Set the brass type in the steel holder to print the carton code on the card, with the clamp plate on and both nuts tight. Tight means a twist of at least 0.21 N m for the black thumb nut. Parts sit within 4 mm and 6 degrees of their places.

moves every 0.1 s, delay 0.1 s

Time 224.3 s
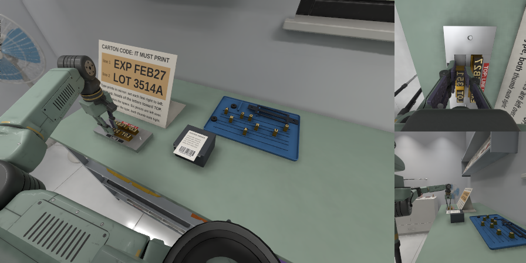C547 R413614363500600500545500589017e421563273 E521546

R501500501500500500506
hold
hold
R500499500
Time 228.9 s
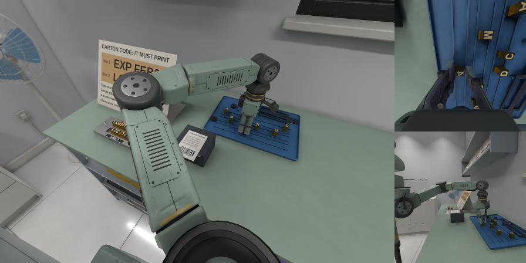C547 R549615364500600500544500590021e467553324 E521546

hold
hold
R500500500500500500494
R500498500
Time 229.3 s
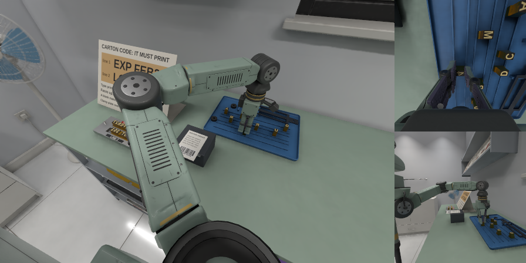C547 R549615364500600500544500590018e467553324 E521546

R500486500
R500472500
R500466500
R498467500
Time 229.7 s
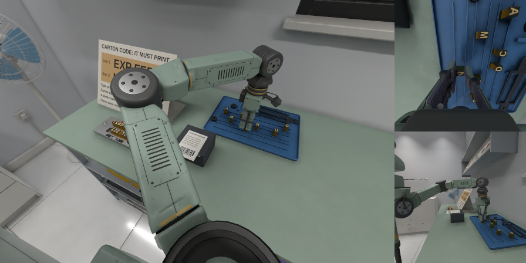C547 R549608364501600500544499590017e468551323 E521546

R492472500
R482475500
R467479500
R453483500
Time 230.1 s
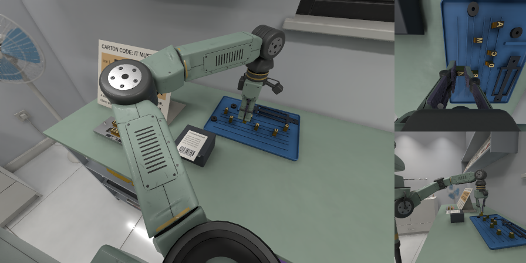C547 R544596364501600500544499590017e466546321 E521546

R443490500
R436495500
R435498501
R433499501
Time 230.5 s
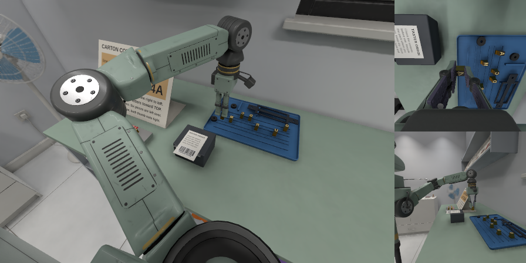C547 R520592364501600501544499590017e451546310 E521546

R433500500
R434500500500501501500
R433500500
R434500500
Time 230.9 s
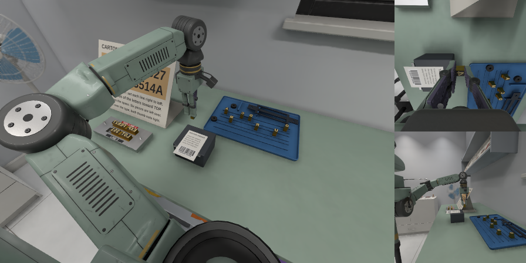C547 R492592365501600500545499589017e437549297 E521546

R434500501
R434500501
R433502501
R434504500
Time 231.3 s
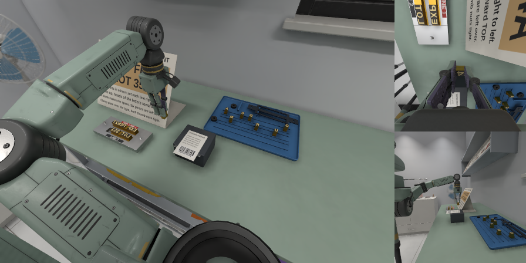C547 R464592365501600500545499589017e429553286 E521546

R435508500
R435512501
R434516501
R436518501
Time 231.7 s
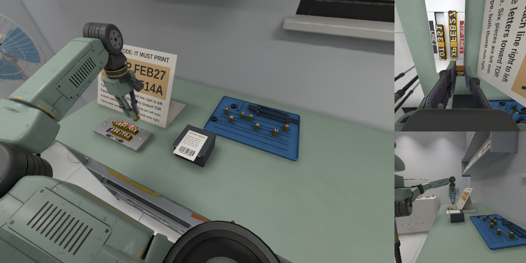C547 R436596365501600500545500589017e424557279 E521546

R441518500
R452516501
R466513501
R477511501
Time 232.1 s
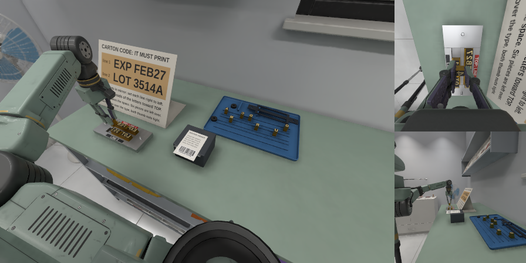C547 R413603365501600500545500590017e422561277 E521546

R489506501
R496502501
R500500501
hold
hold
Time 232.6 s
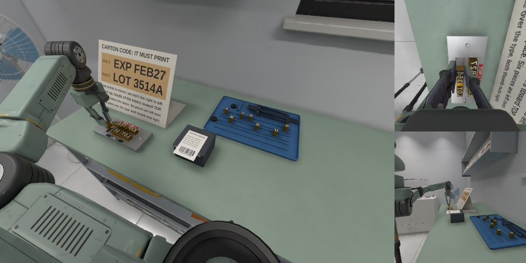C547 R409605365500600500545500589017e422563277 E521546

R500504500
R501509500
R501511499
R500510499
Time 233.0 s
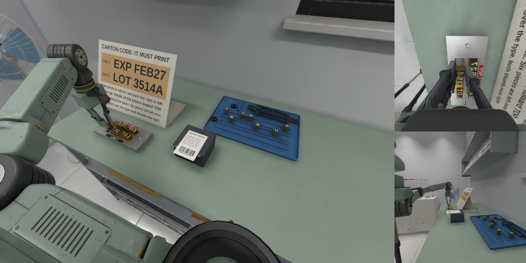C547 R409608365500600500545500589017e422564277 E521546

R500508499
R500506500
R499504500
R499503499
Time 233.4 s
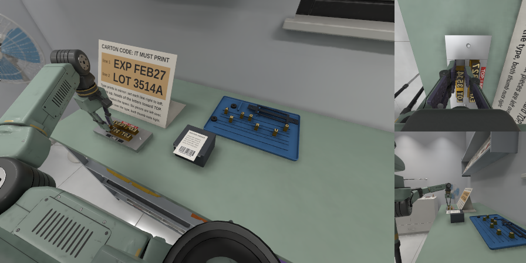C547 R409611365500600500545500589017e421565276 E521546

R500503499
R500504500
R500505500
R500505500
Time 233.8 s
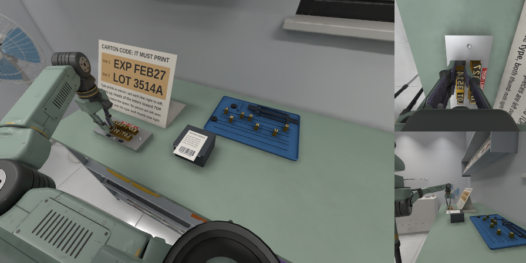C547 R409612365500600500545500589017e421566276 E521546

R502503500
R503501501
hold
hold
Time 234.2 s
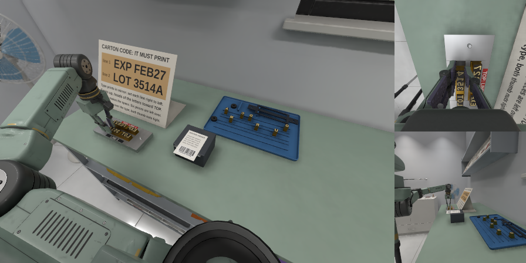C547 R409614365500600500545500589017e421567276 E521546

hold
R502501501500500500510
R502501501500500500506
hold
hold
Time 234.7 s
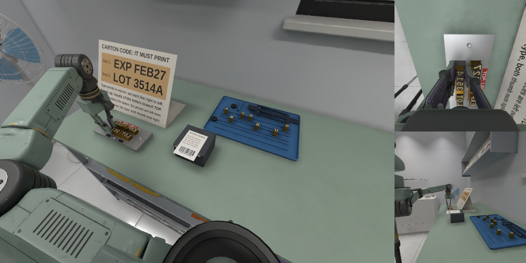C547 R410614365500600500545500589021e421567276 E521546

R500499500
R500496500
R500488500
R500477500
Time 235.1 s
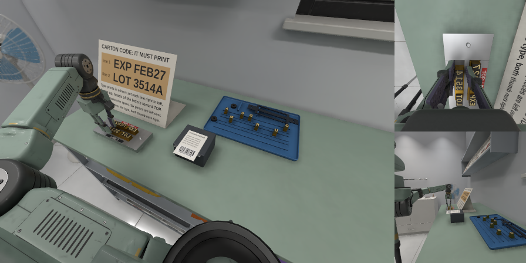C547 R410613365500600500545500589024e421567276 E521546

R504470500
R512469500
R526474499
R542478499e504479497
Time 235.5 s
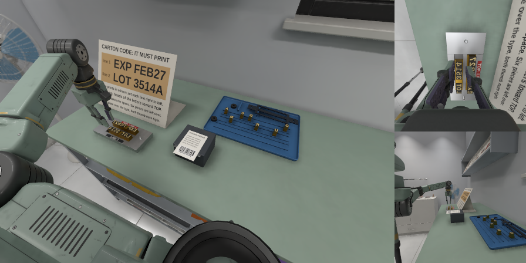C547 R412602365500600500545500590024e423561277 E521546

R555484499e506474497
R564489500e506480500
R568495502e506489507
R570499504
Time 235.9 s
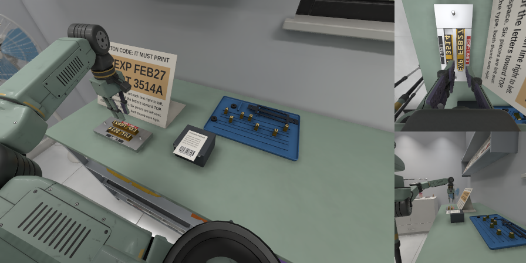C547 R433595365499600500545500589024e425552276 E521546

R569500506
R570500509
R569500512
R567501516
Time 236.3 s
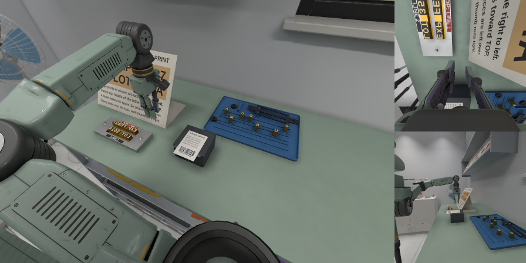C547 R462595367499600500545500589024e429550284 E521546

R567502519e526503541
R564503523
R563507526
R563512529
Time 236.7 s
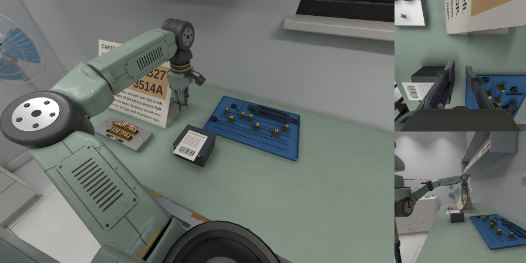C547 R490595374499600500545501590024e440549301 E521546

R563517531
R561520533501499499500
R556522532
R548522529
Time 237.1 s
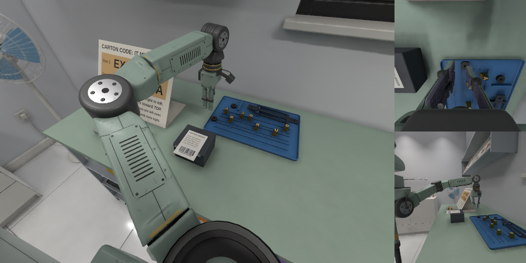C547 R516601387500600499544501590024e459552319 E521546

R538519524e538506521
R525515517e526504513
R513509510e513502506
R505505505
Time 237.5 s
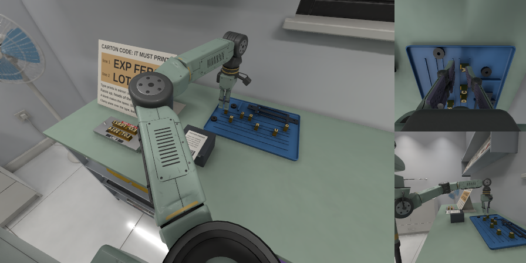C547 R532609397500600499544501590024e475555328 E521546

R501502502
hold
hold
hold
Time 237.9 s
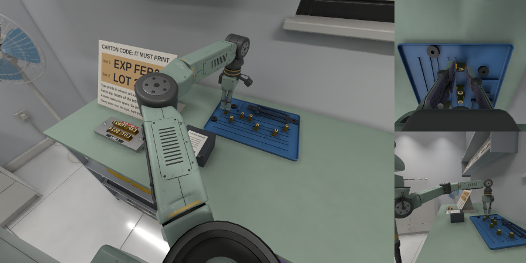C547 R534611398500600500544500590024e476556329 E521546

R499504501
R499509501
R499511501
R500509500
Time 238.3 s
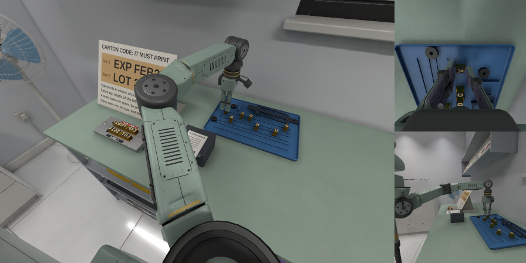C547 R534613398500600500544500590024e476557329 E521546

R500505500
R500503500500500500490
hold
hold
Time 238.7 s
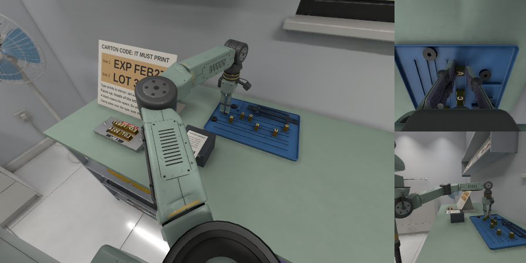C547 R534615398500600500544500590022e475558329 E521546

hold
hold
hold
R500497500500500500494
R500485500
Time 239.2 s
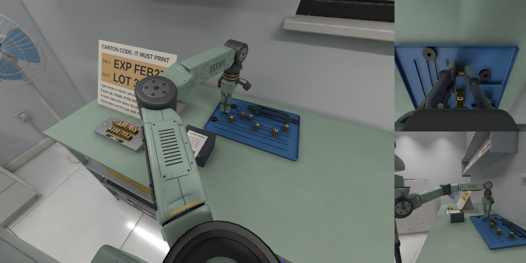C547 R534615398500600500544500590018e475558329 E521546

R500472500
R500466500
R499468499
R494471496
